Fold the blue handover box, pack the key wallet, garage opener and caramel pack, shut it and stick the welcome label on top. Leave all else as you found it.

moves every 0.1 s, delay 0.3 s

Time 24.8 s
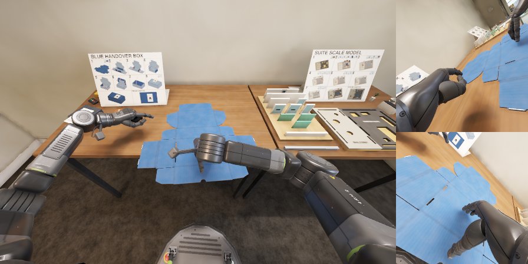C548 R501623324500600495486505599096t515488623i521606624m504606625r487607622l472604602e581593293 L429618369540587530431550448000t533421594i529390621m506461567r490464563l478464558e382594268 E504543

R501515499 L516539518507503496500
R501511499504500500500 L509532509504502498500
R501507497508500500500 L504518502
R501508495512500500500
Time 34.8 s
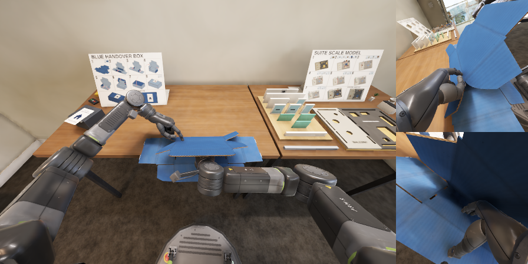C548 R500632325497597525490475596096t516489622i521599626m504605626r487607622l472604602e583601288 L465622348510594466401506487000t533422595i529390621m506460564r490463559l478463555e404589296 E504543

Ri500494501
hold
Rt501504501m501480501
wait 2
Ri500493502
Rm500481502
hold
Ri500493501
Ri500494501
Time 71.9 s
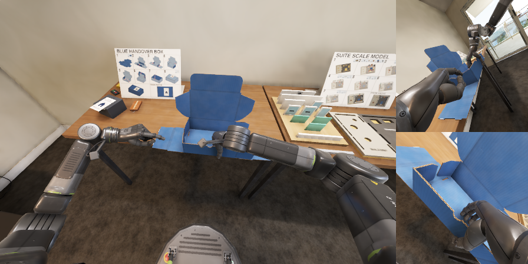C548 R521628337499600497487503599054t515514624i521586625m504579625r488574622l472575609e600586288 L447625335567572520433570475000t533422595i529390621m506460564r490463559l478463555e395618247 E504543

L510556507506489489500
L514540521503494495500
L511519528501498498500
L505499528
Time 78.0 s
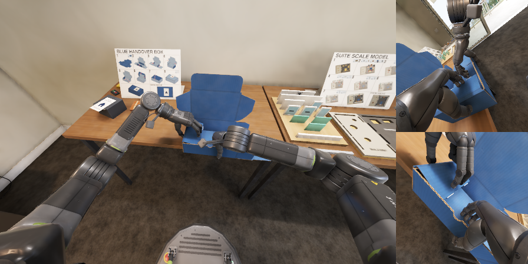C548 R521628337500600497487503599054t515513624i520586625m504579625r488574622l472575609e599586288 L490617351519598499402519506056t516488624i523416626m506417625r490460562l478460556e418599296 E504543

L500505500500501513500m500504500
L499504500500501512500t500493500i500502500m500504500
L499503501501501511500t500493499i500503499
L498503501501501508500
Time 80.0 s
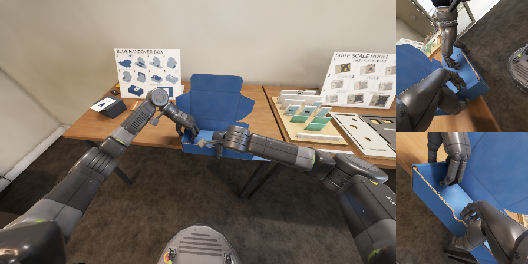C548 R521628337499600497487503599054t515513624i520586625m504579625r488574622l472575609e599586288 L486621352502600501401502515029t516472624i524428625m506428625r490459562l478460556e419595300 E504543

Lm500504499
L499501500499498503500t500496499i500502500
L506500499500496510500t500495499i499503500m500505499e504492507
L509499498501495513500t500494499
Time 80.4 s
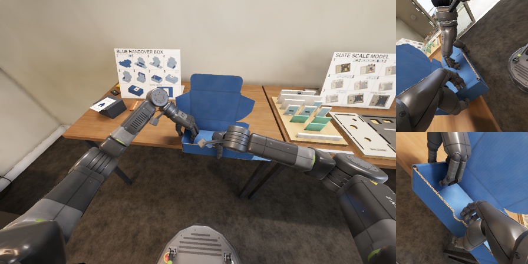C548 R521628337499600497487503599054t515513624i520586625m504579625r488574622l472575609e599586288 L486621352502600501401501515028t516472623i524429625m506429625r490459562l478460556e419595300 E504543

L506499498501497507500t500492499i499503500m500505499l501500499
L501500499500500500500t501488497i500503499r500499499
L498500500500501496500t502485496i500504499m500505499
L498500500500501495500t502485496i500504499m500505499
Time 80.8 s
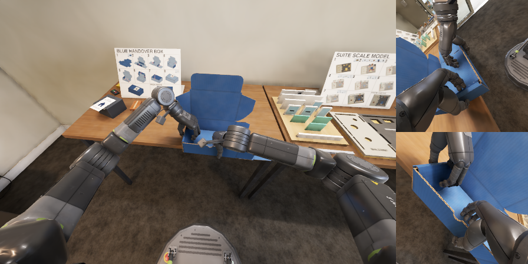C548 R521628337499600497487503599053t515513624i520586625m504578625r488574622l472575609e599586287 L488621351489599501401489510027t515474624i523432625m506432625r490460562l478460556e421592302 E504543

L497500500499502494500t502486496m500506498
L497500500499503494500t502485496i500504499m499506498l500500499
L497500500499502494500t502484496i500504500m499506498r499500499
L497501500499502495500t502484495i500505499m499506498
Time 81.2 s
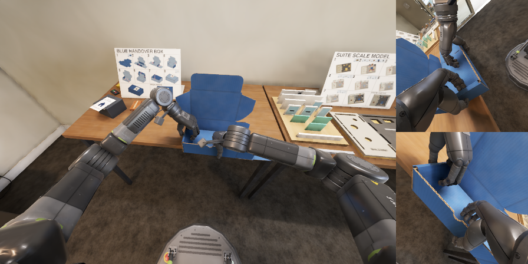C548 R521628337500600497487503599053t515513624i520586625m504578625r488574622l472575609e599586288 L486621352495600501401495512021t515470623i523434624m507434625r490458561l479460556e419593301 E504543

L498501500t502483495i499506499m500507498
Lt502482494i499507498m500508498l500500499
Lt502481494i499507498
L500501500t502479492i499507498m500507497r500500499
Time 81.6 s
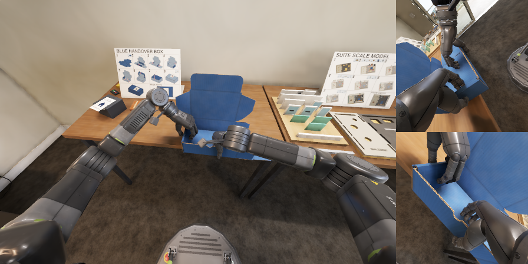C548 R521628337499600497487503599053t515513624i520586625m504578625r488574622l472575609e599586288 L485621352501600500401501515015t516467623i523437624m506437624r490458560l479460555e418594300 E504543

Lt502478492m500507497
Lt502477491i499507498m500508497
Lt502476491i500507498
Lt503475490i500508498m499508497r500501499l501499499
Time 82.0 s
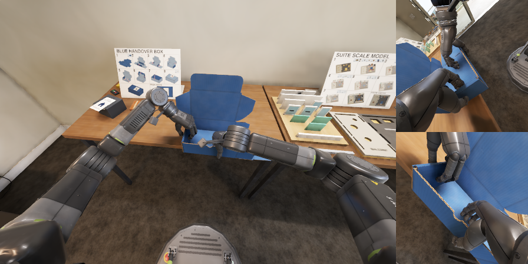C548 R521628337499600497487503599053t515513624i520586625m504578625r488574622l472575609e599586288 L485621352501600500401500515011t516465623i522439624m506440624r490457559l478460554e418594300 E504543

Lt503474489
L503501499t503474488m499508496
L503500499t503473488i498508497m500508496l500500499
L503499499t503472487
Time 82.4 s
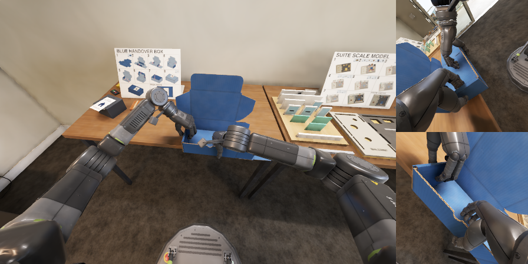C548 R521628337500600497487503599053t515513624i520586625m504578625r488574622l472575609e599586288 L485621352500600501401500515008t516464623i523441624m506441624r490457558l479459553e418594300 E504543

L503497499m500509496r500500499
L503496499t503470485i499509496
L503495499i499510496m499510495r500500499
L504493499t504469485
L504492499t504469484i499511496m498511495r500500499l500499499
L504490499t504465482i499514495m498514493
Lr500500499
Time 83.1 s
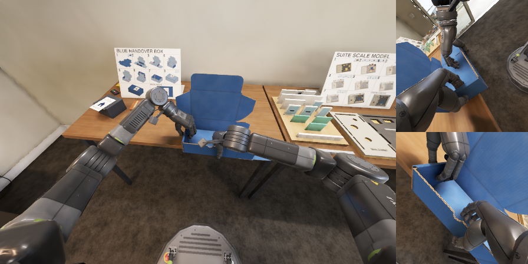C548 R521628337500600497487503599053t515513624i520585625m504578625r488574622l472575609e600586287 L485621352500600500401500515007t516463623i522441624m507441624r490457557l478459552e418594300 E504543

L504491500i498514494m500515493
hold
hold
hold
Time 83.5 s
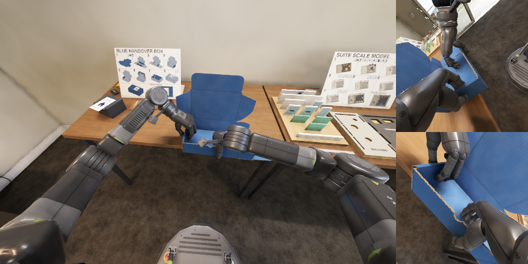C548 R521628337499600497487503599053t515513624i520585625m504578625r488574622l472575609e600586287 L485620351500600499401500515006t516463623i524442624m505442624r490457556l478458551e418594300 E504543

L504492500
L504490500
L504489500
L504488500
hold
L503490500
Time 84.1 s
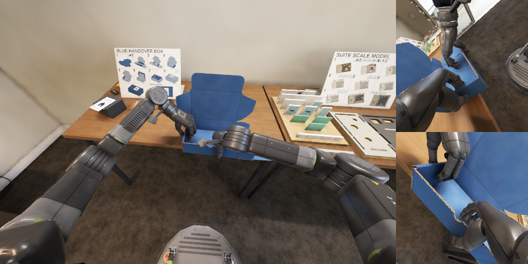C548 R521628337499600498487502599053t515513624i520585625m504578625r488574622l472575609e600586287 L485619352500600499401500514006t516462623i523442624m506442625r490457556l478458551e418593300 E504543

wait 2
L503489500
L503488500
L503487500
L503486500501500498500
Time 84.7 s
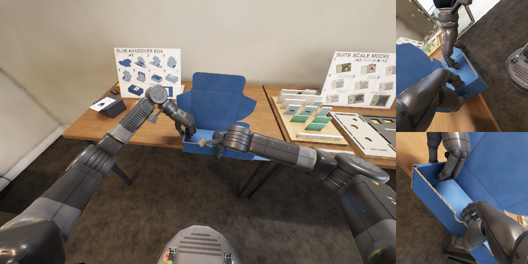C548 R521627337499600498487502599053t515513624i520584625m504578625r488574622l472575609e600586287 L485619351500600499401500515006t516462623i523441624m506442625r490457556l478458551e418593300 E504543

hold
hold
hold
L503497501
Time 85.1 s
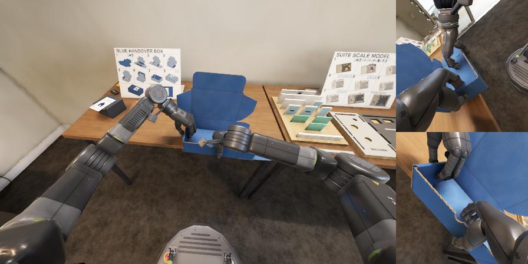C548 R521627337499600498487502599053t515513624i520584625m504578625r488574622l472575609e600586287 L485618351501600499401501514006t516462623i523441624m506441625r490457556l478458551e418593300 E504543

L503504501
L503506500
L504505500
L504505500
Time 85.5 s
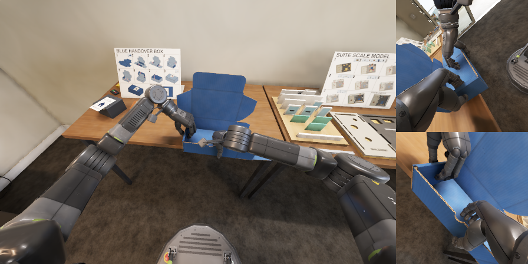C548 R521628337499600497487502599054t515513624i520584625m504579625r488574622l472575609e600586287 L485620352501600500401501514006t516462623i523441624m506442625r490457556l478458551e418594300 E504543

L504509500
L504513500
Rt500487500i501509500m500515500r500518500l500510500 L504516500m499515492
Rr500522500l500521497 L503517500
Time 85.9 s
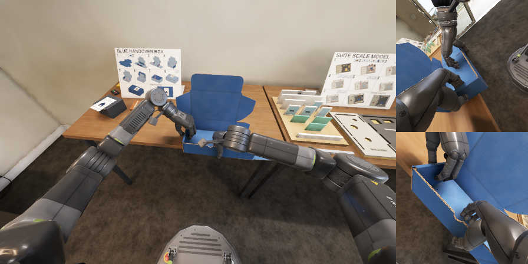C548 R521628338500600497487503599054t515513624i520585625m504580625r488574622l472575609e600586288 L485621352502600501401502515005t516462623i523442624m506442624r490457556l478458551e418595300 E504543

hold
hold
Rt500499500i502502500m500503501r500499500l500501500
Rt500498500i502506500m500506501r500501500l500501500
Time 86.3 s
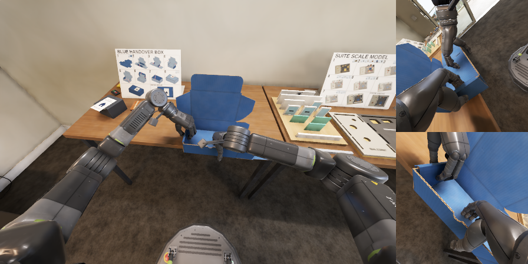C548 R521628337500600497487503599074t515501624i519590625m504590624r488595622l472595607e599586289 L485621353502600502401502514005t517463623i523443623m507443624r490457555l478458551e418595301 E504543

Rr500501500
Ri503508500m500508501r500501500 Lt503469485i498511496m498512494
Ri503509500m500508501 L503518500t502475489i498508497m498510495
Ri504509500m500509501 L503520500t501479492i499506499m498507497
Ri504510499m500509501 L503523500t501482494i499504499m499506498
R501512501i504509499 L503524500t500484494i500503499m500505498
Ri502506499m500509502 L502525500t500485495i500502499m500503499
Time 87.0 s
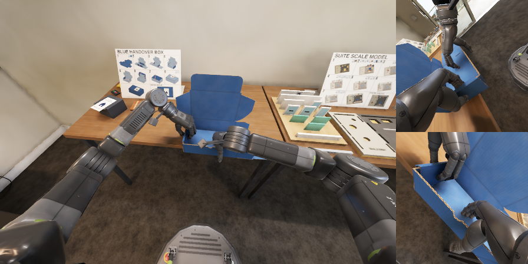C548 R521628337500600497487503599078t515499624i520592626m504592625r488595622l472595607e599586289 L485621354502600502401502515006t517464623i523443623m506443623r490457555l478458551e419595301 E504543

Ri499498500m500510502 Lt500485495i500501500
Ri498495500m500511502 L501519500t500486496i499500500m500501500
Ri498495500 L500513500i500499500
Ri498497500m501512502 L500508500t499486496
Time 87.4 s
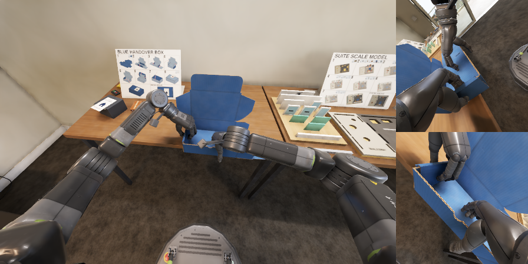C548 R521628338500600497487503599082t515499624i523599625m504592624r488595622l472595607e599586290 L486622354502600504401502515008t517467624i523444624m506444623r490457553l478458551e419596301 E504543

Rm501513502 L501504500t499487496
Ri499498501m501514503 L501503500
Rm501515502 Lr500500502
Rm501516502
